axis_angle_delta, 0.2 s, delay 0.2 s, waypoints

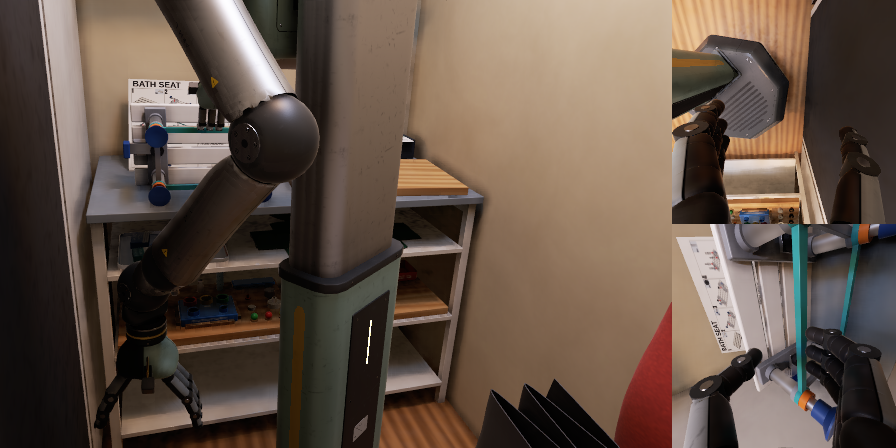R 530 -308 1039, 63 -44 -63, -50 39 -77, 50, tips 0 -35 145, 23 33 146, 0 33 147, -23 33 147. L 75 251 670, 0 2 -100, 66 75 1, 126, tips 0 76 145, 23 -74 147, 0 -74 147, -23 -74 147. Base. Camera -565 708 1301, 52 -78 -35, -82 -57 6

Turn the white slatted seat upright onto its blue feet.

right position: 1.7 -1.5 1.5; rotation: 0.70 0.71 0.04 10.6; gripper: 5.0; thumb: 0.0 -0.1 0.0; index: 0.0 0.0 0.0; middle: 0.0 0.0 0.0; ring: 0.0 0.0 0.0
left position: 0.0 0.0 0.0; rotation: -0.70 0.15 -0.70 0.2
base: 0.0 0.0 0.0
